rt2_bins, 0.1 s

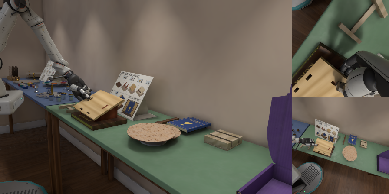R 567 65 121, 57 -78 -27, 25 47 -84, 5, tips 20 65 173, 34 91 177, 10 92 177, -15 61 80, -31 60 72. Base. Camera 474 -1332 419, 32 93 -20, 95 -32 4

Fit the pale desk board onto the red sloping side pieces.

0 128 128 128 128 128 128 241 128 127 128 128 129 128 128 128 128 128 128 128 128 128 128 128 128 128
